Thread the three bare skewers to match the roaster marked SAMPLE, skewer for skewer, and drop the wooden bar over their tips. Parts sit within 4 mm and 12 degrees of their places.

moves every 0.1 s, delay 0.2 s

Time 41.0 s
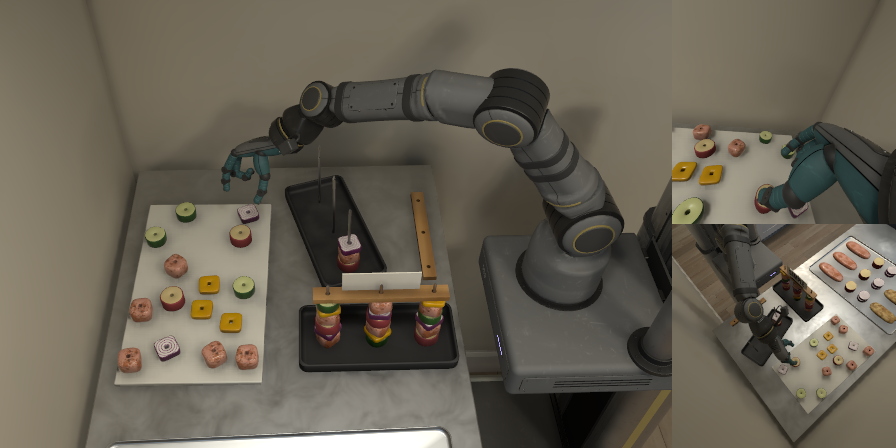C548 R459726477475587457414501551033t513508604i512571605m505536562e561659452

R452530534501525501500
R460541530501522501500
R473545522500517501500
R484542514500511501500
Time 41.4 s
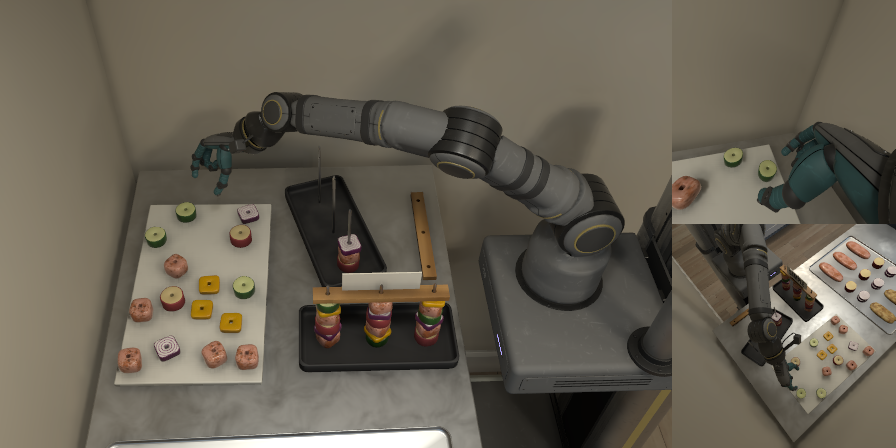C548 R443732488465587465431501572033t513508604i512571605m505536562e547673449

R493529508
R497516503
hold
hold
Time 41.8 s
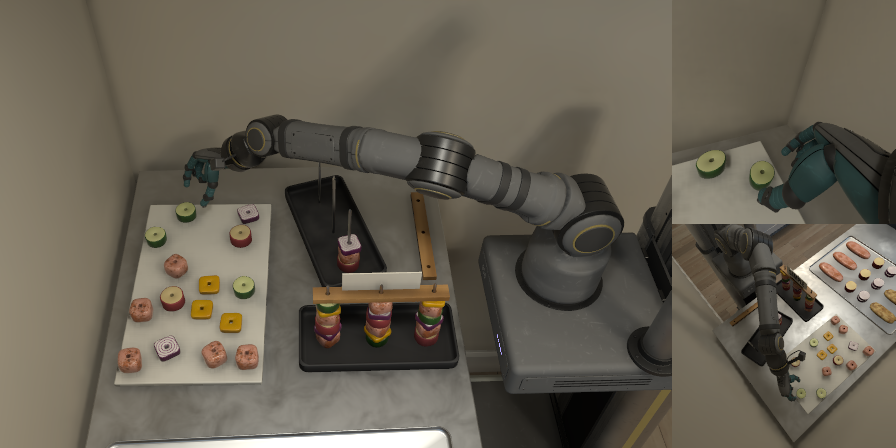C548 R437744493460587470440500580033t513508604i512571605m505536562e540685450

hold
hold
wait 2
R494505499t500501500
R489510498i500499500
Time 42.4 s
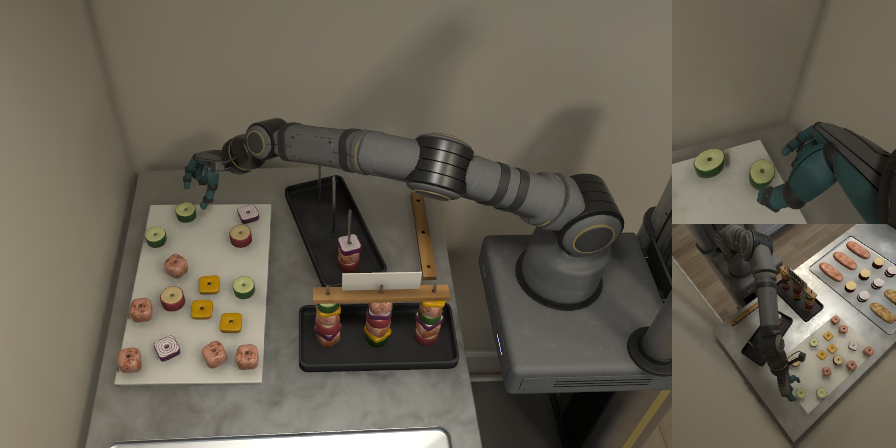C548 R437745493460587470440500580033t513508604i512571605m505536562e540685450

R485518497
R486523497
R490523498
R495520499
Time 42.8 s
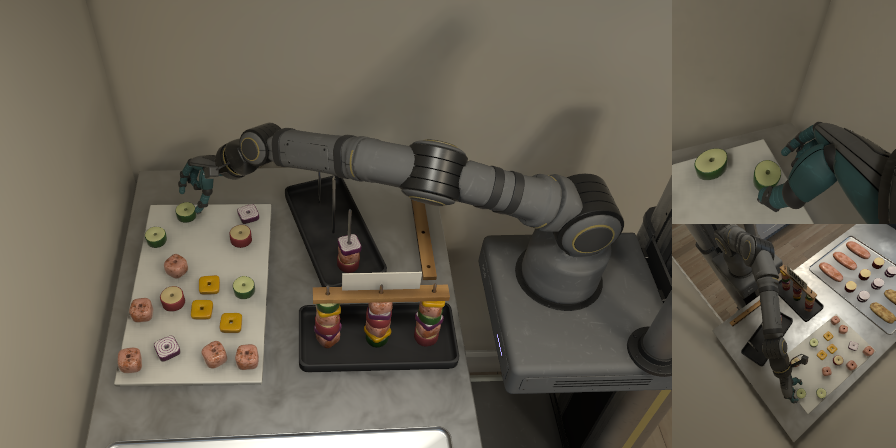C548 R434748492460587470440500580032t513509604i512570605m505536562e538689451

R498513500
hold
hold
hold
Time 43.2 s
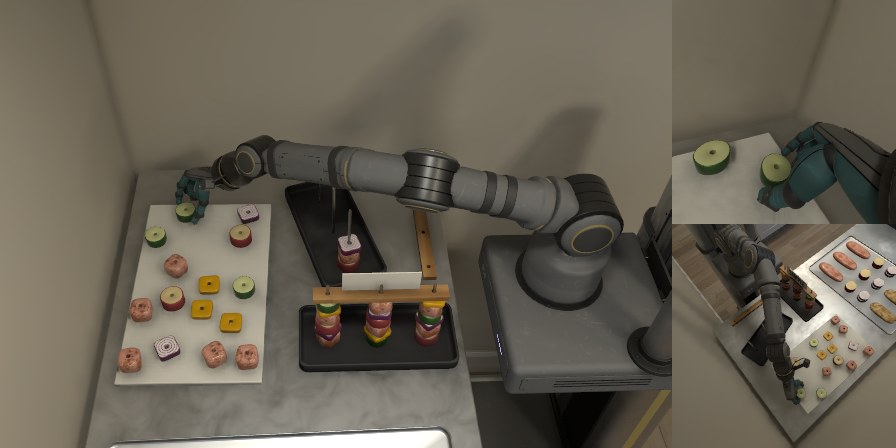C548 R432754492460587470440500580032t513509604i512570605m505536562e536695452

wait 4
R501499500
hold
hold
hold
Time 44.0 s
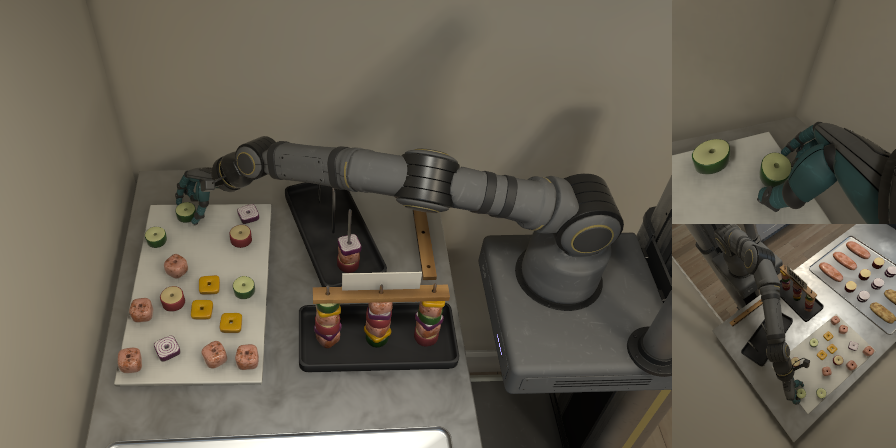C548 R432755492460587470440500580032t513509604i512570605m505536562e536695453

R500500500t500503500i500498500
R500501500t500505500i500495500
Rt500505500
Rt500505500i500495500
Rt500504500i501494500
Rt500504500
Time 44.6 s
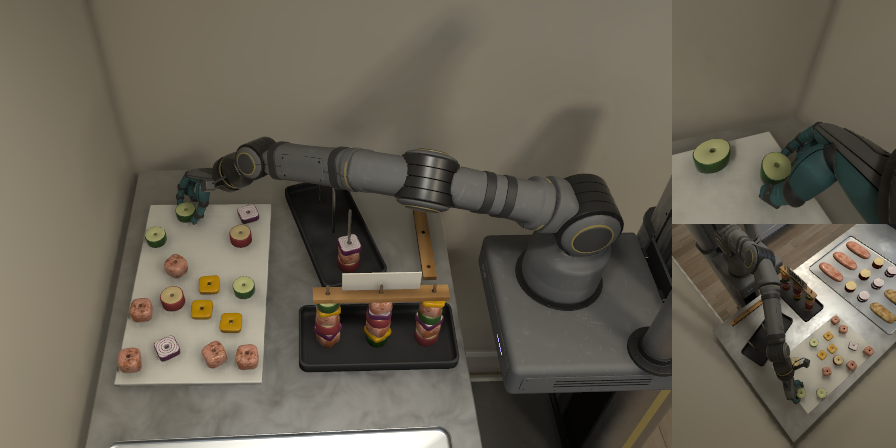C548 R432755492460587470440500580026t513513604i512566605m505536562e536695452

Rt500499500i500499500
R500498500t500505499i500495499
R502487500t501510498i501490498m500500498
R505473499500499500500t501514498i502486497m500500497
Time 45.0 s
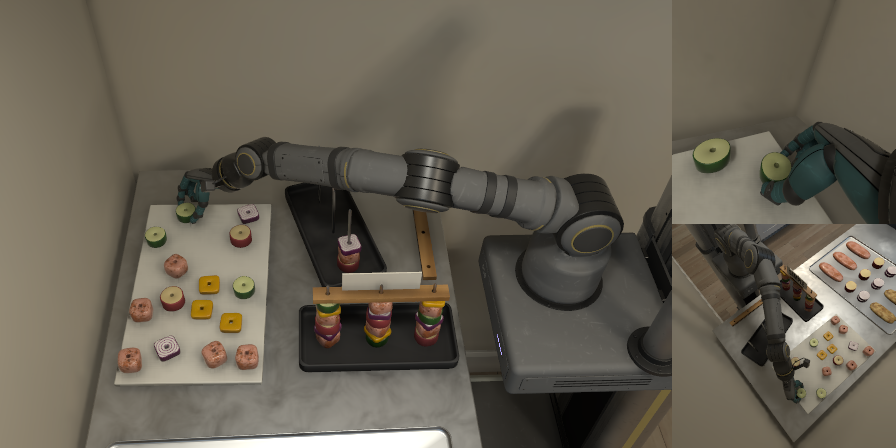C548 R432755492460587470440500580022t513515605i513563606m505536562e536695452

R519461494500494500500e514461491
R534457488500489500500t501514498i501486497m500500497
R549458482500483500500m500500497
R558461479500479500500
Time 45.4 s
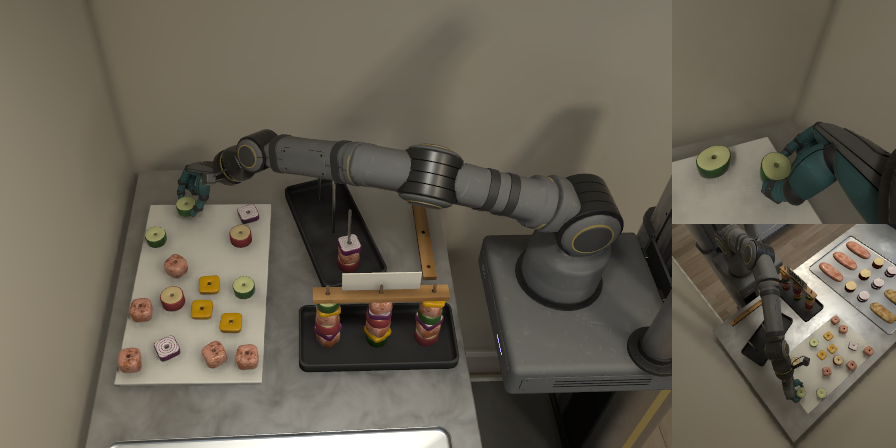C548 R434749492460587470439500579020t513516604i513561605m505536560e538690451

R562464476500476499500m500500497
R564466475500474499500
R564469474500473499500
R564470475500472499500m500501498
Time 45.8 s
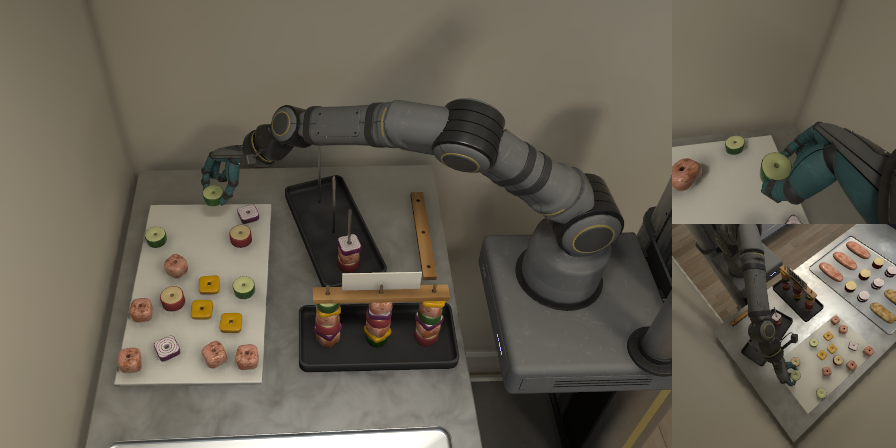C548 R450736486466586463425499566019t513517605i512561605m505536556e550669452

R564472475500472499500
R564473476499473499500
R565474475499473499500
R566475475499474499500
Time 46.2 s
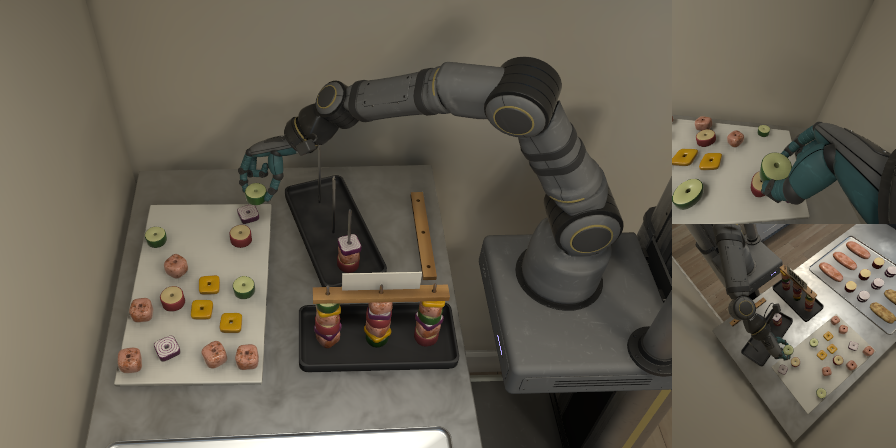C548 R470726477478587455409499542020t513517605i512561605m505537554e567655454

R566478475500476499500
R564481476500479499500
R556489479500485499500
R544496484499490499500
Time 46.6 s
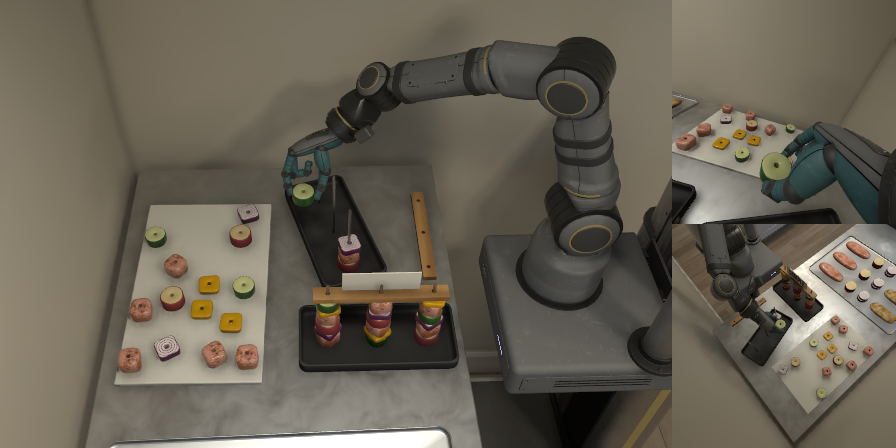C548 R491719469491587451401499516020t513517605i512561605m505537554e584648455

R528501490
hold
R505501499500499499500
hold
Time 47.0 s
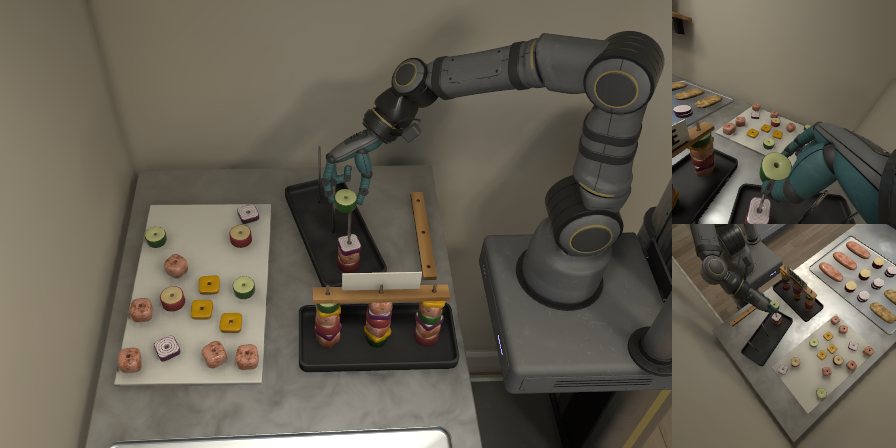C548 R507716463498587450400499503020t513517605i512561605m505537554e598647456

hold
hold
hold
hold
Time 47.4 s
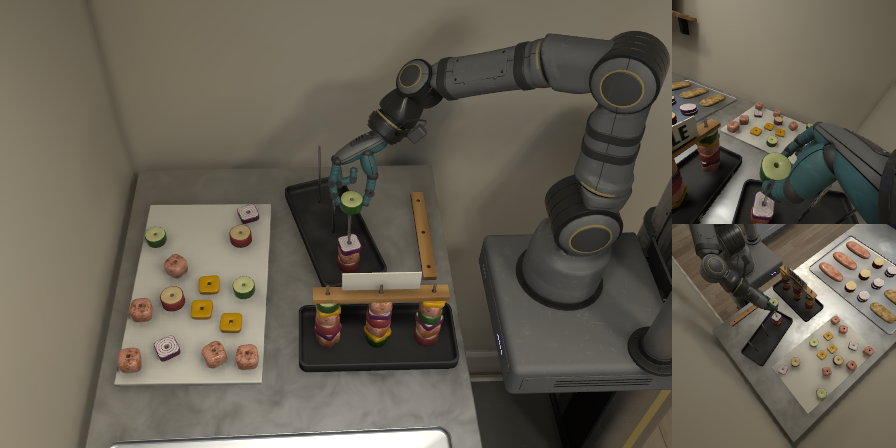C548 R508716463499587450400500502020t513517605i512561605m505537554e599647456

hold
Rt499514497m500501499
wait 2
R499501501
R498503501
R498505501
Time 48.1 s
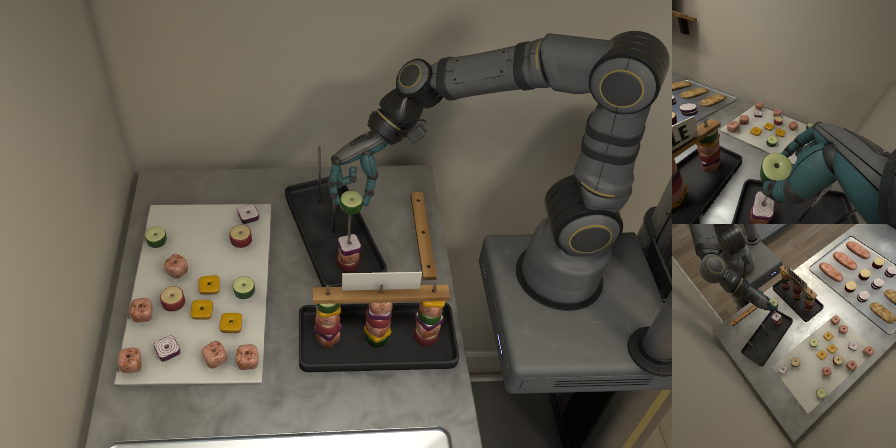C548 R508716463499587450400500502020t512517604i512561605m505538553e599647456

R498505501t502513497
R499505501
R499505501
R499505500
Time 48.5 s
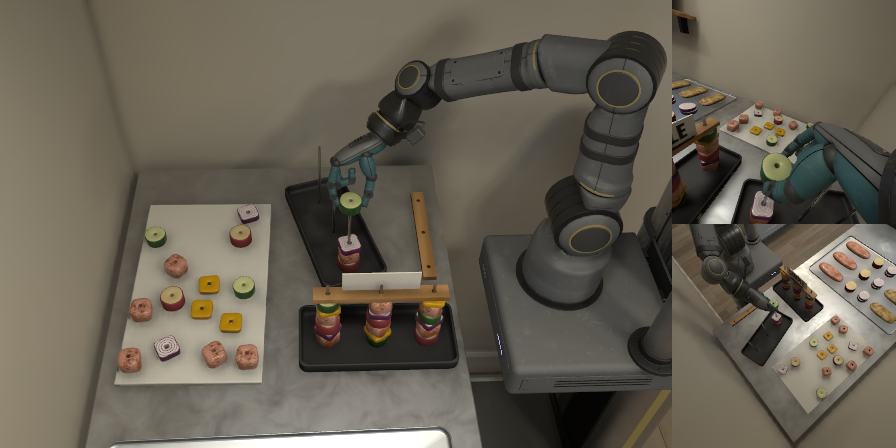C548 R508718463499587450400500502020t512517604i512561605m505538553e598647456

R499506500
hold
hold
hold
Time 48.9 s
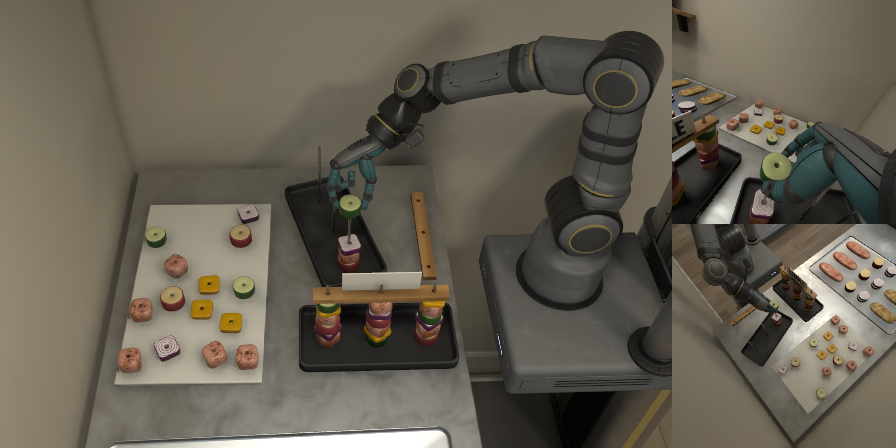C548 R508719463499587450400500502020t513517604i512561605m505538553e597647456

hold
R500512501
R500525501
R500540501
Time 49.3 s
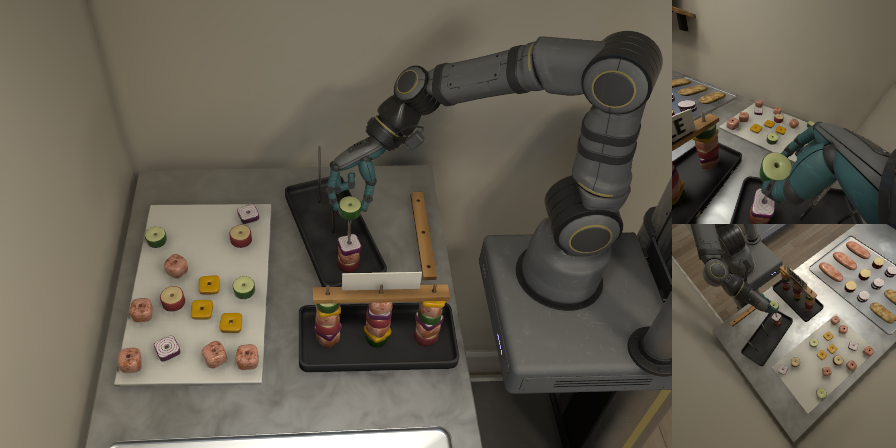C548 R508720463499587450400500502020t513517604i512561605m505538553e596647456

R499548501
R499545500
R500537501
R500523501
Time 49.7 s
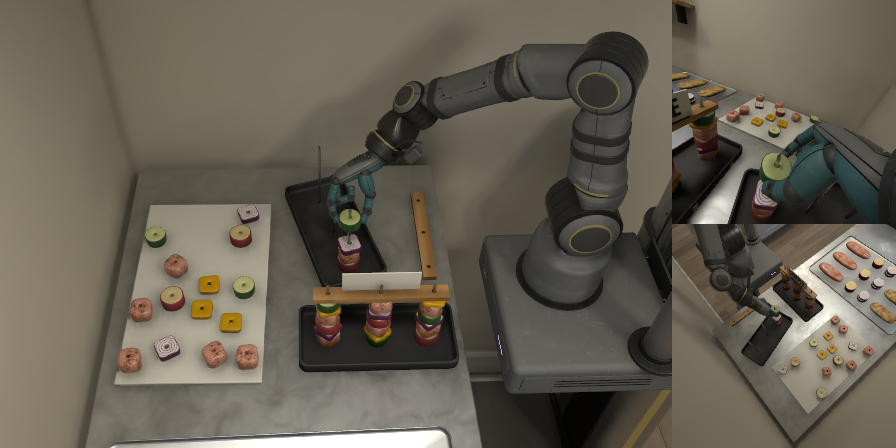C548 R508730463499587450400500502020t513517604i512561605m505538553e590647456

R500512501
hold
hold
hold
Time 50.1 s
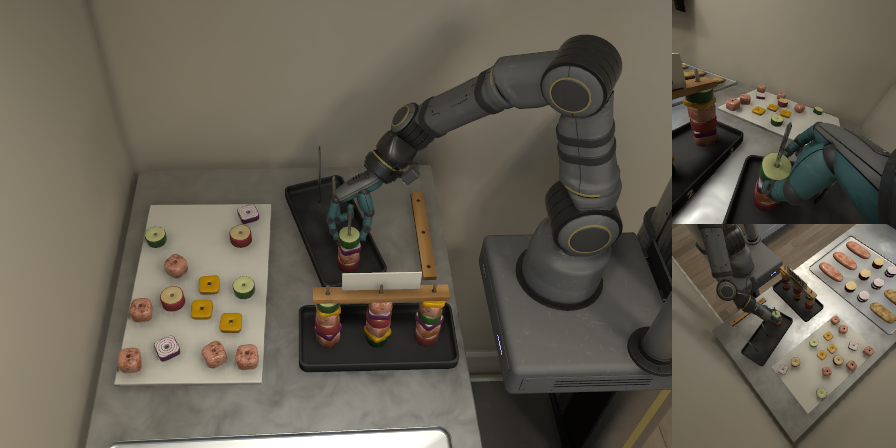C548 R508739463499587450400500502020t513517604i512561605m505538553e583649456

hold
Rt500507499i501493499
R499501500t499500500i500499500
Rt500499500i500501500
Rt500499500i500502500
Rt500499500i500502500
R500498501t500498500i500502500
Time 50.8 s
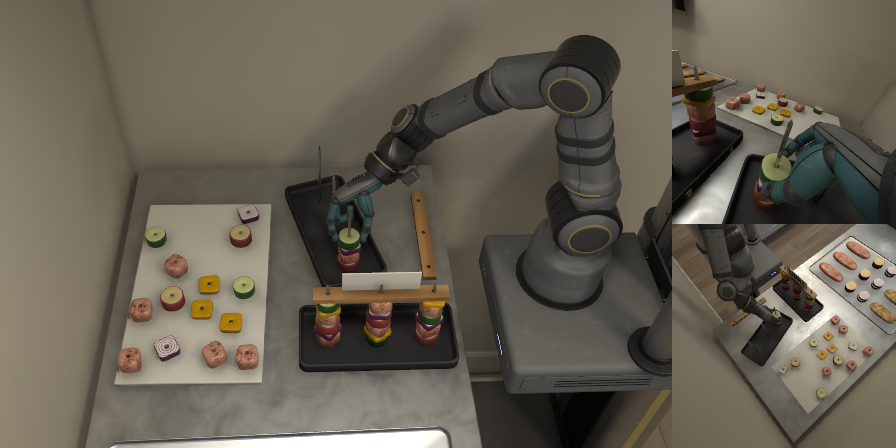C548 R508740463499587450400500502023t513515605i512562605m505538553e583649456

R500486501t500492500i500507500m500499504
R500472501t500494500m500498506
R502453503500503500500t500496500m500498506
R503443508500505500500m500500505
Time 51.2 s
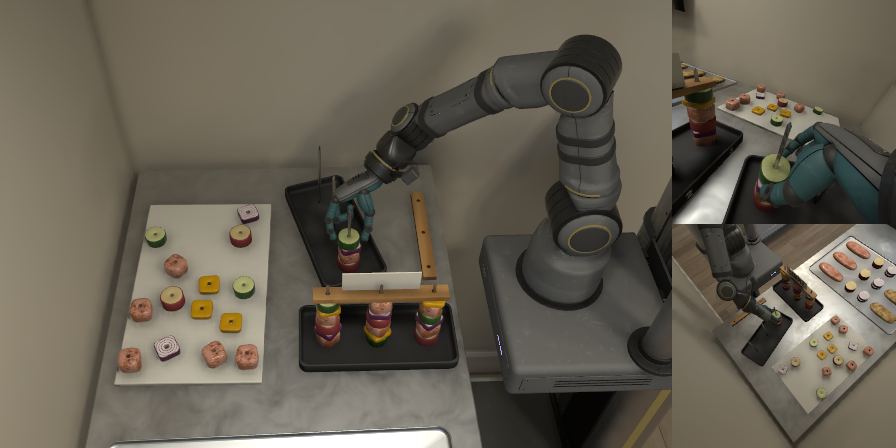C548 R508738463499587450400500502030t513510605i512567605m505537555e583649456

R494450520500508500500m500500504
R480466530500509500500
R459486530500511500500i501500500
R442500523500512500500
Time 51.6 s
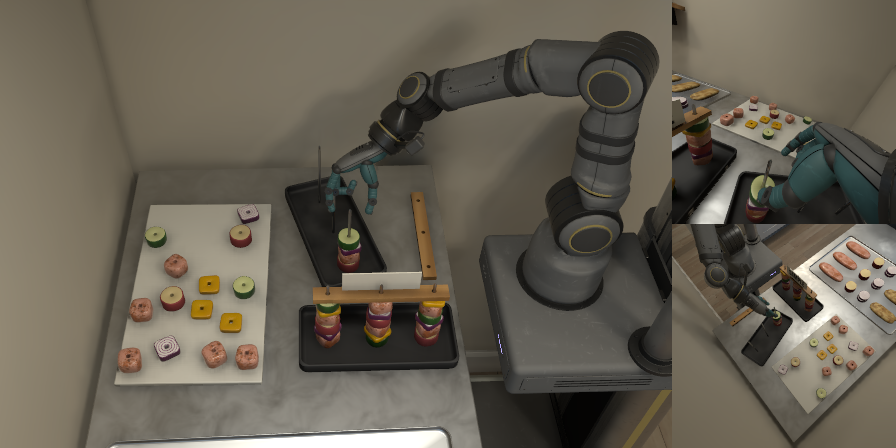C548 R507722467496587451400500508033t513508605i512570605m505536561e595647456

R431508513500513500500
R426512505500513500500e441519494
R425514498500513501500e443523491
R424514491500513501500
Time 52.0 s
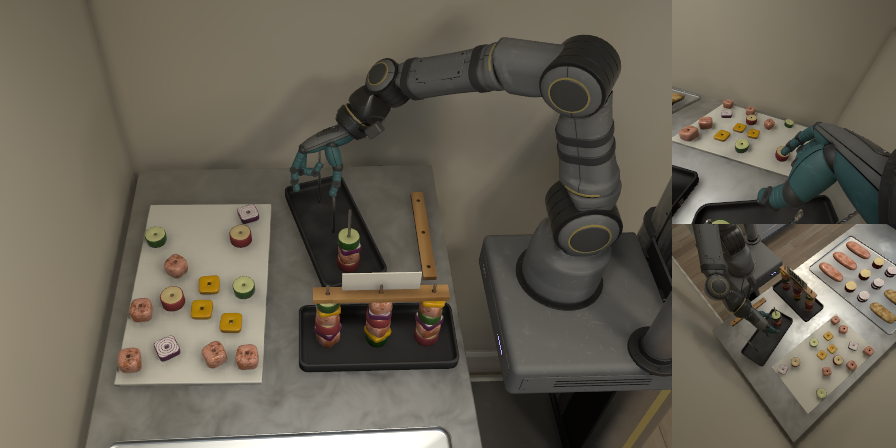C548 R490721474490587451402500520033t513508605i513570605m505536562e583649456

R425515486500513501500
R426516482500513501500
R427519479500513501500
R430523477500512501500
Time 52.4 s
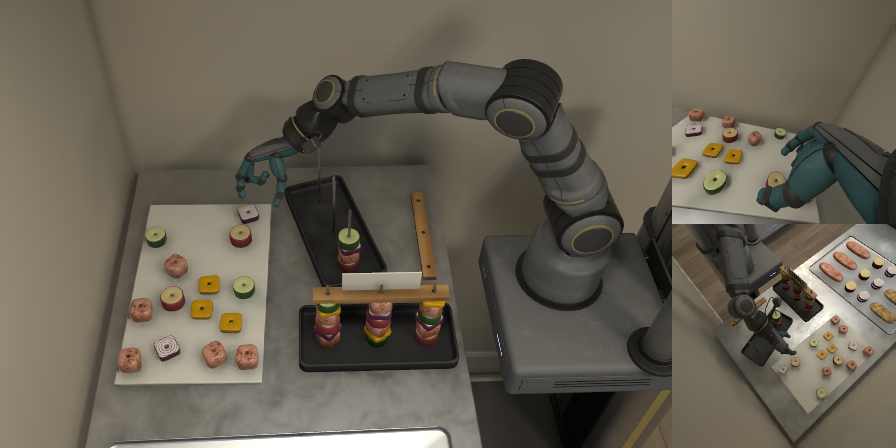C548 R466725472484587453406501533033t513508605i513570605m505536562e565656453

R436531477500511501500
R444538478500509502500
R459541483500507502500
R474539489500505501500
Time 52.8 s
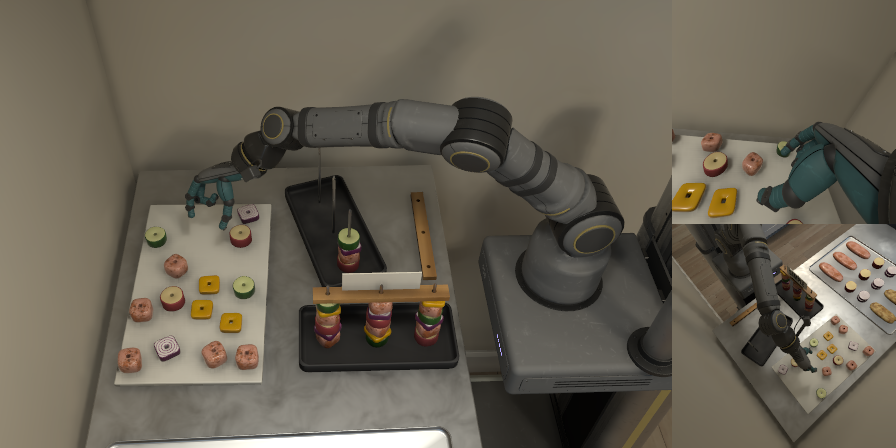C548 R445733465479587455411501545033t513508605i513570605m505536562e550669449

R487528494500503501500
hold
hold
hold
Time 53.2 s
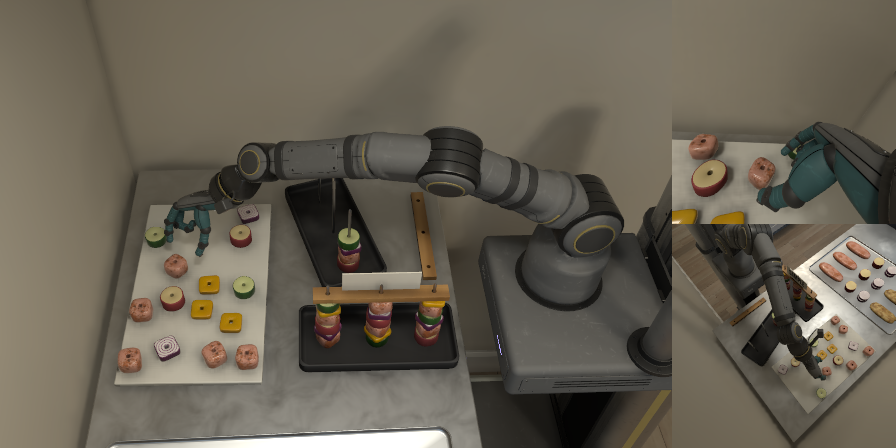C548 R436744462476587457413501549033t513508605i513570605m505536562e542680447

hold
hold
hold
R493508495t500502500i500498500
R487516491t500506500i500494500m500500499
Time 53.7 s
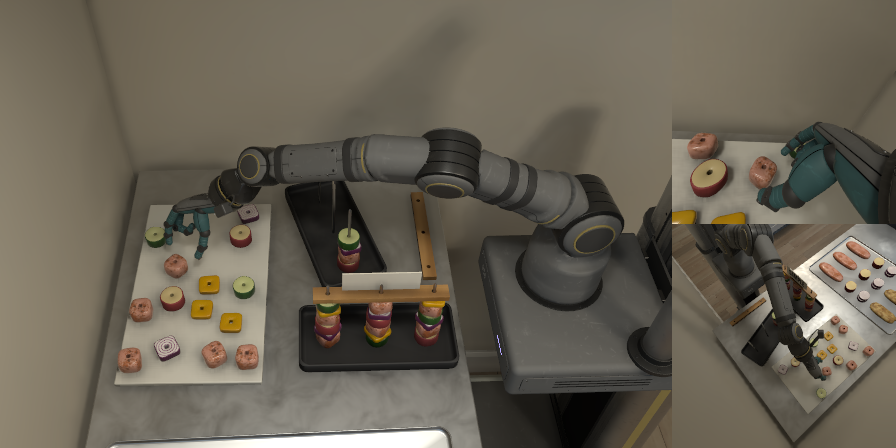C548 R436745461475587457413500550033t513508605i513570605m505536562e542681447

R486524490t500501500i500499500m500500501
R490525493t500507499i500494499m500500499
R496518497t500499500i500502500m500500501
R498510499
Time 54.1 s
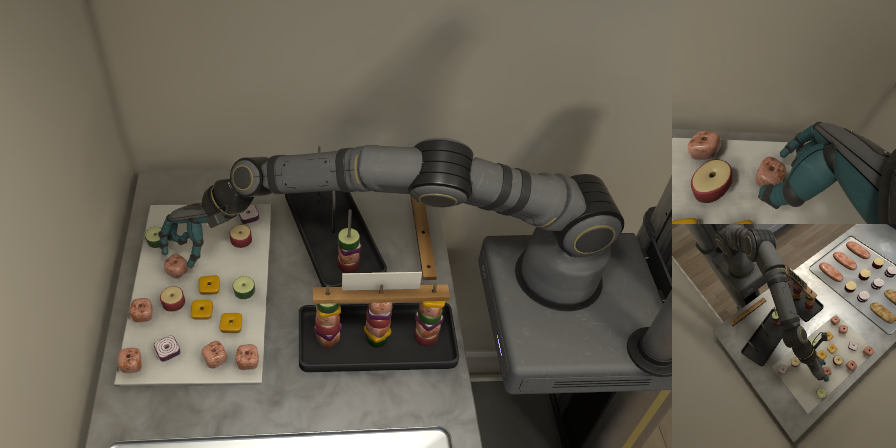C548 R433750459475587457413500550028t513511605i513567605m505536562e540685447

hold
R500501500
hold
hold
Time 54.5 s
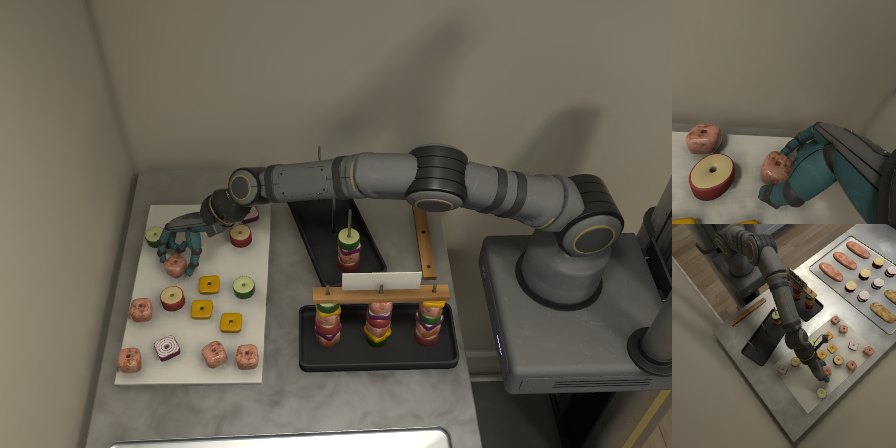C548 R432753458475587457413500550029t513511605i513568605m505536562e539688448

Rt500505500i500495500
R500501500
Rt500505500i500495500
Rt500505500i500495500
Rt500504500i500495500
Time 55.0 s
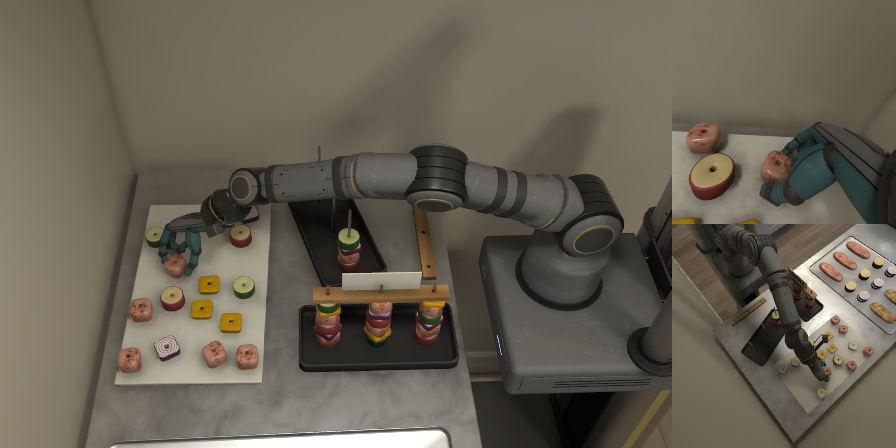C548 R432754458475587457413500550023t513514605i513564605m505536562e539688448

Rt500504500i500495500
Rt500503499i500496499
R501498501t501508498i501492498m500500498
R502488501t501513497i502487497m500500497
R506476501500499500500t501514497
R520467502500495500500i501487497m500500497e515468498
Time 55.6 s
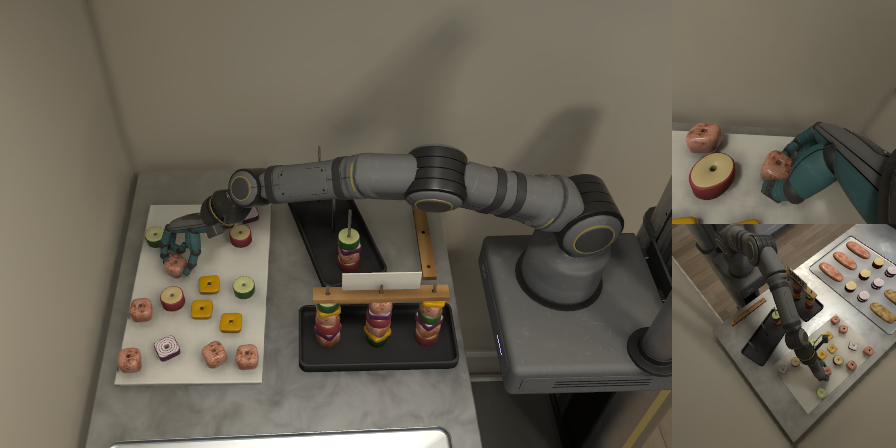C548 R432754458475587457413500550019t513517604i513560605m505536562e538689448

R537463504500490500500t501514497m500500497e525454503
R551463504500484500500e533446509
R559464504500480500500m500500497
R562465504500477499500
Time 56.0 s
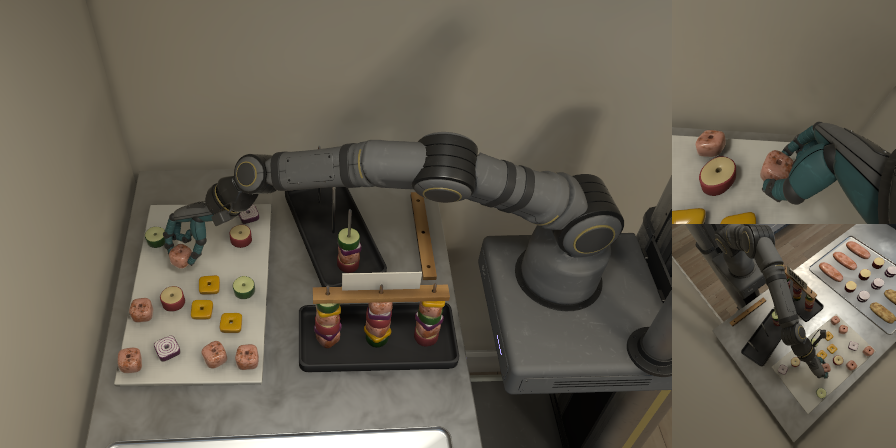C548 R436746459477587456411500546017t513518604i513559605m505536558e542681447

R564466504500476499500
R564467504500475499500m500500498
R563468504499474499500
R563469504499474499500
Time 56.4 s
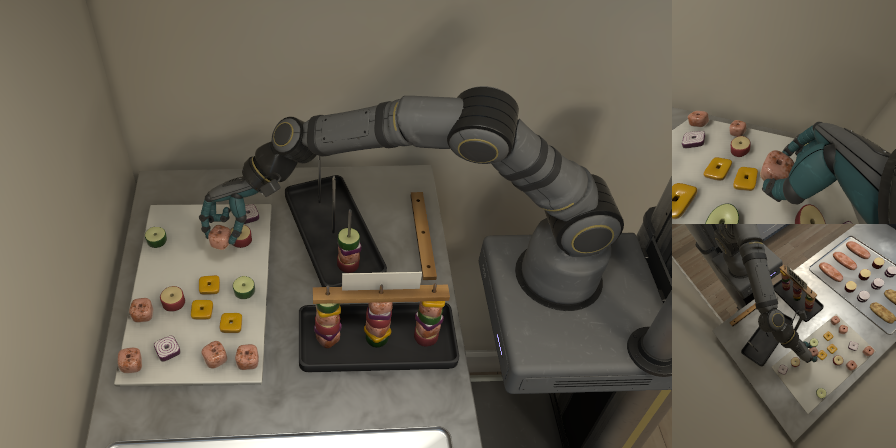C548 R455735460487587452403499526017t513518604i513559605m505536555e554665452

R564470504499474499500m500501499
R565471505500475499500
R566472504500476499500
R565474505500478499500
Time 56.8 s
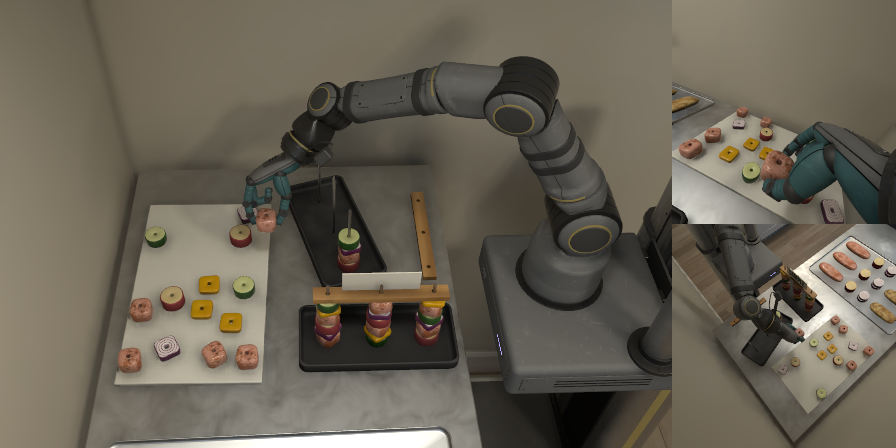C548 R475725461500587450400499499017t513518604i513559605m505537554e566656455

R562477504500481499500
R554485504499486499500
R543493503499491499500
R527498502
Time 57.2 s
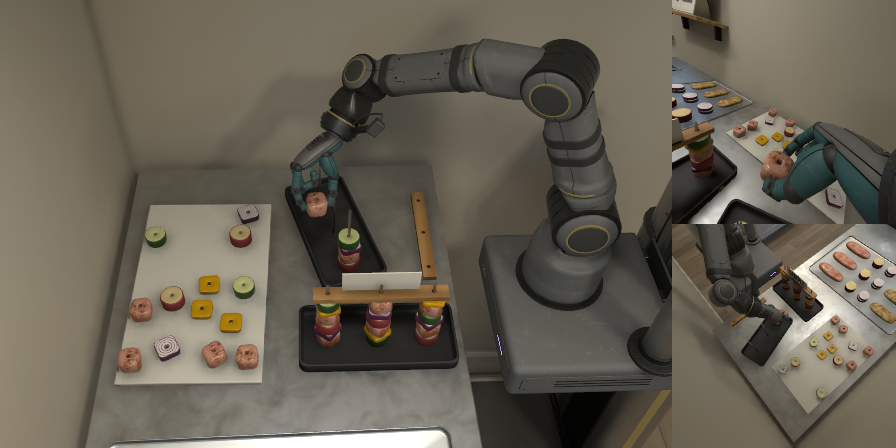C548 R496717462512587452403499476018t513518604i513559605m505537553e578650457

R514500501500497499500
hold
hold
R500500501
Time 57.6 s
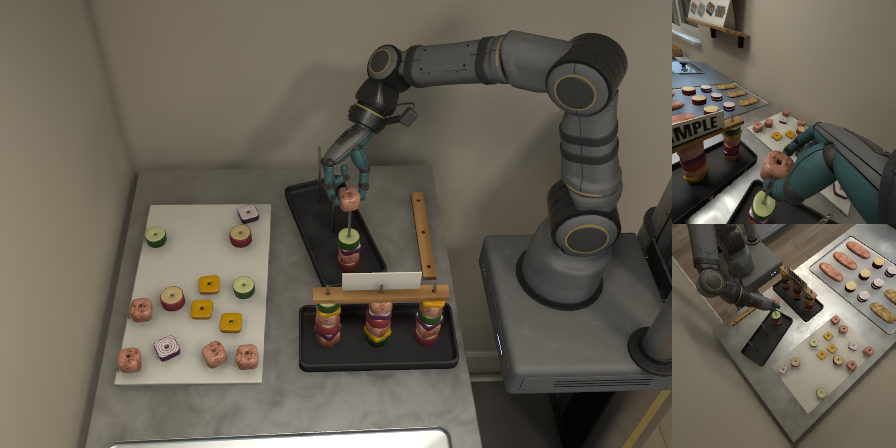C548 R507715463515587452405499468018t513518604i513559605m505537553e585648457

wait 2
R499501500
R500503500
R500505499
R500506500
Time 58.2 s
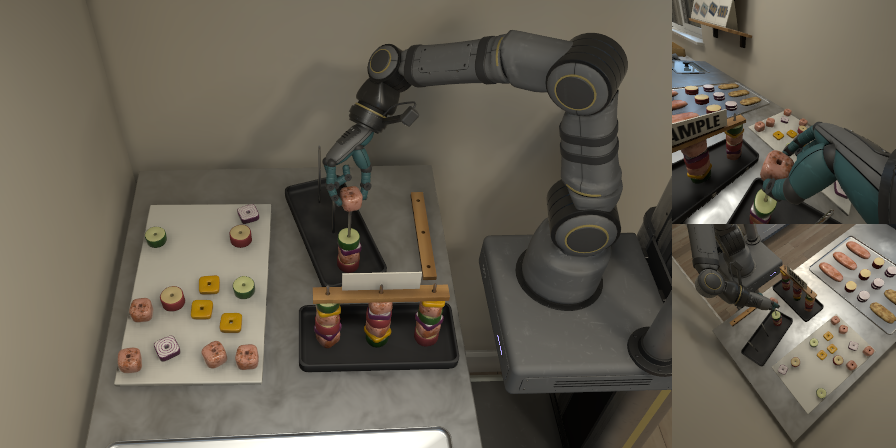C548 R508715463516587453405500467018t513518604i513559605m505537553e585648457

R499506500
R499506500
R499506500
R500506500
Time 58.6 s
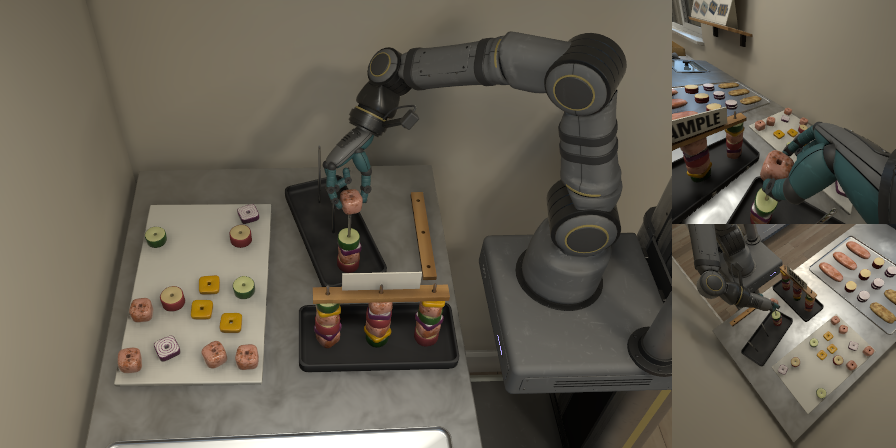C548 R508717463516587453405500467018t513518604i513559605m505537553e585648457

R500505501
Rt500513497i502487497
hold
hold
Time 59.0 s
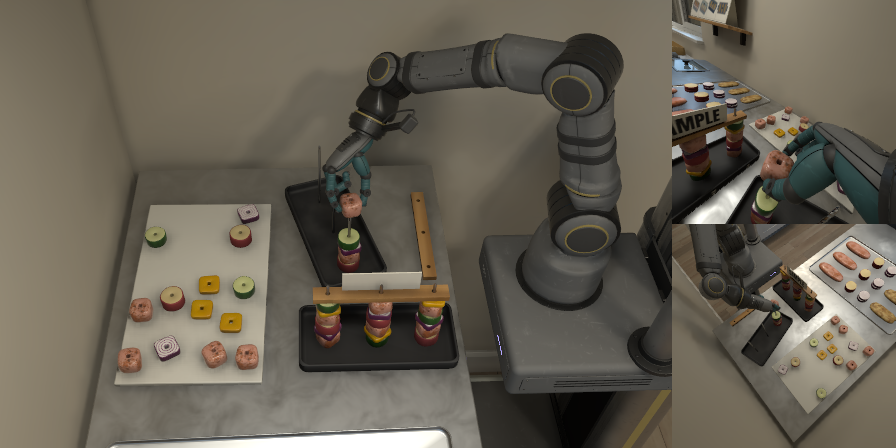C548 R508719463516587453405500467018t513518604i513559605m505537553e584649457

hold
R500509500
R500519500
R500531500
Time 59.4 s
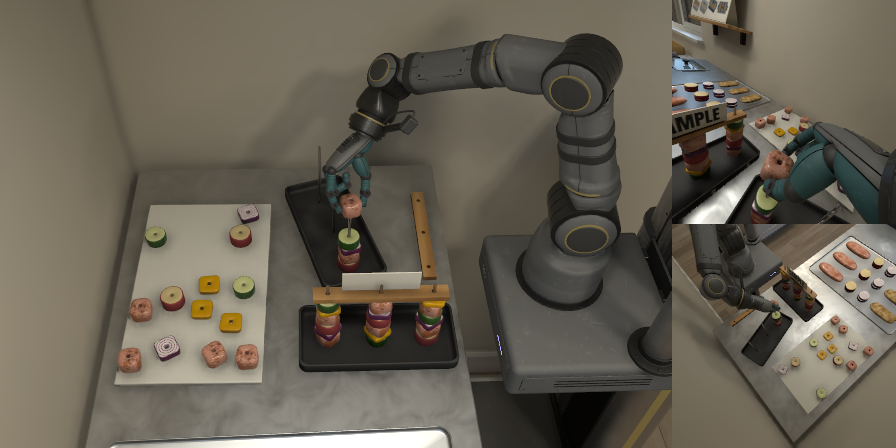C548 R508719463516587453405500467017t512519604i513560605m505537553e584649457

R500537501
R500534501
R500528501
R500517501
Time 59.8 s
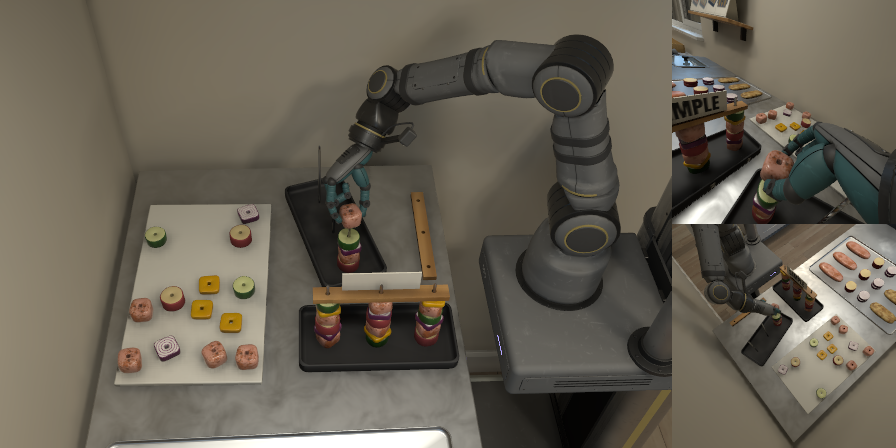C548 R508727463516587453406500467017t512519604i513560605m505537553e580650458

hold
hold
hold
hold
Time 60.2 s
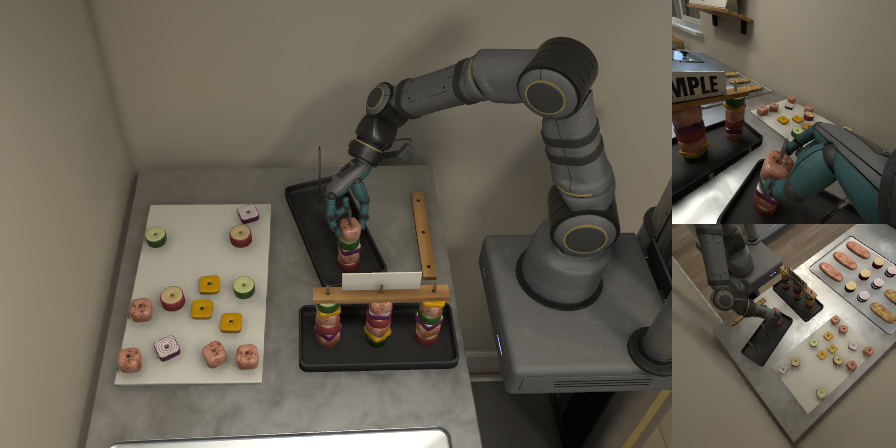C548 R508734463516587453405500467017t512519604i514560605m505537553e576651458

R500501500t501509499i500490498
Rt500503500i500496500
Rt500499500i500501500
Rt500499500i501501500
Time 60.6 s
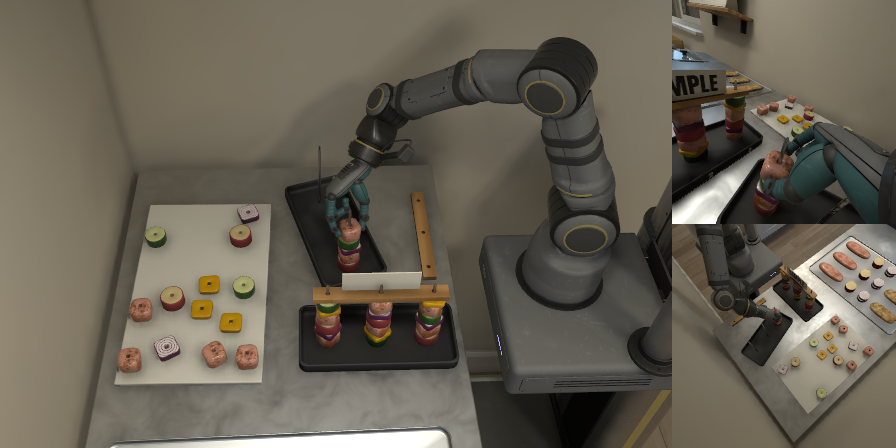C548 R508734463516587453405500467018t513519604i513560605m505537553e576651458

R499500501t500498500i501501500
R499498501t500498500i500502500
R499487500t500494500i500505500m500500501
R496476501t500493500i499507500m500499505
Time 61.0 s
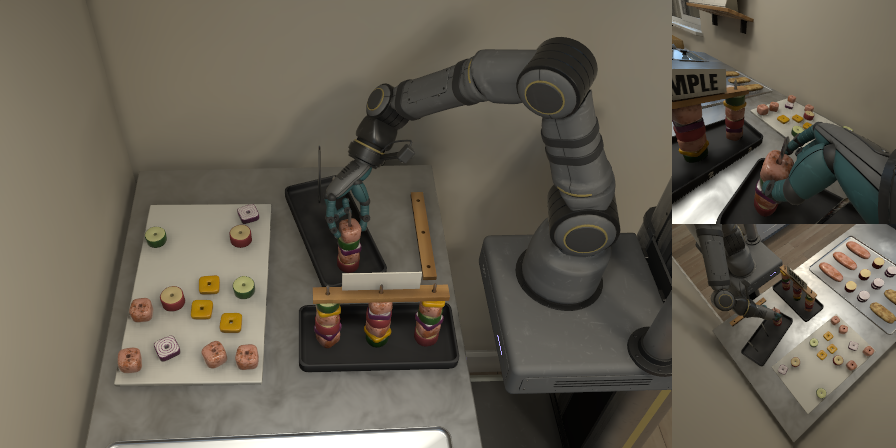C548 R508734463516587453405500467021t512516605i514562606m505537553e576651458

R481471505t500495500m500500505
R462473509500501500500m500500505
R444483511m500500505e462517501
R434492510500503500500
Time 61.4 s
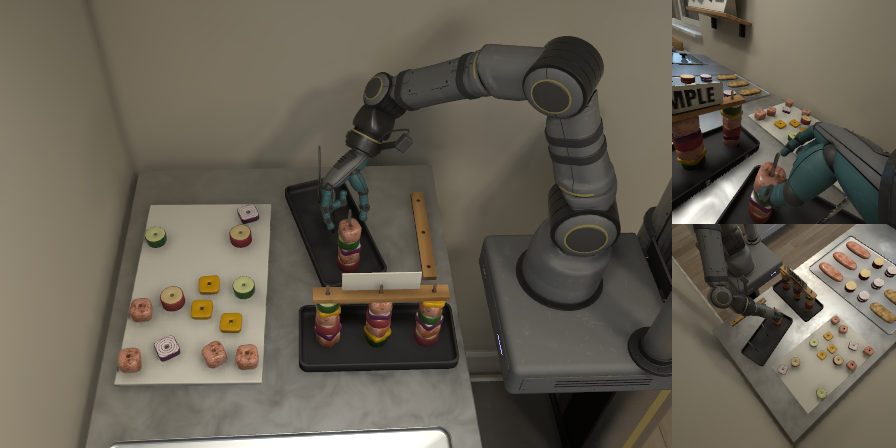C548 R505728464516587453405500467030t512510605i513569606m505537558e578651458

R429499505500505500500
R428503500500508501500
R428506493500510501500
R429508486500511501500
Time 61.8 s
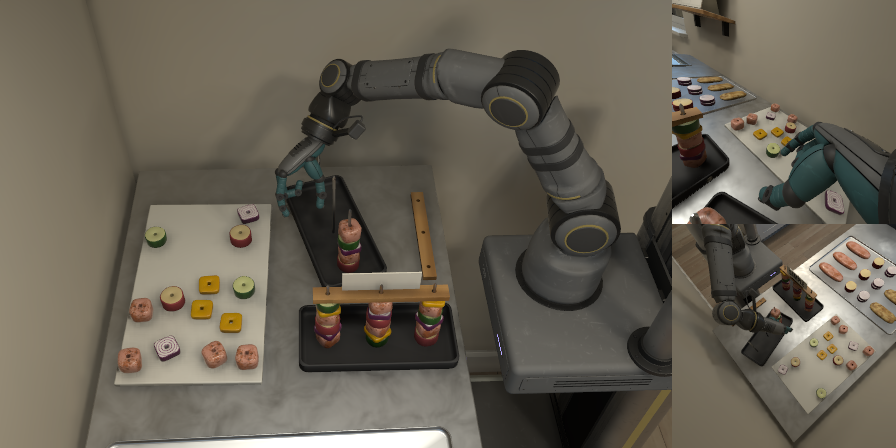C548 R485725466516587453405501470031t512510604i513570606m505537562e565657459

R432513480500511501500
R436520475500511501500
R445532476500511501500
R456542478500510501500
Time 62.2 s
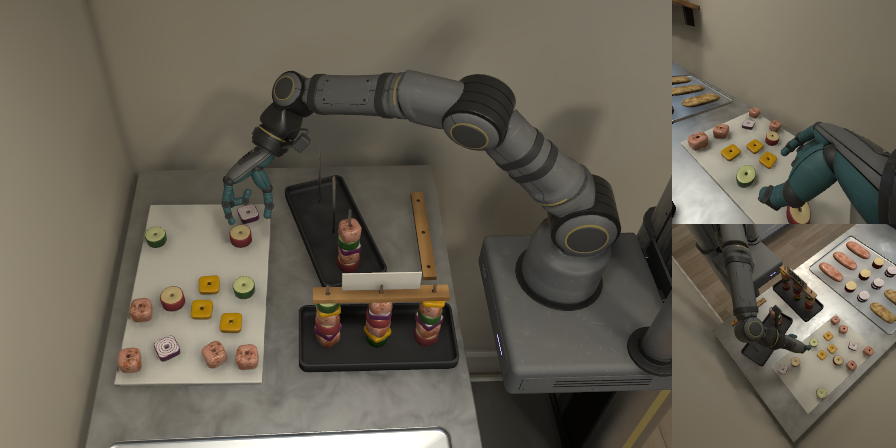C548 R463727462511587451402501481031t512510604i513570606m505537562e552667459

R471545484500508501500
R484540490
R493528496
hold
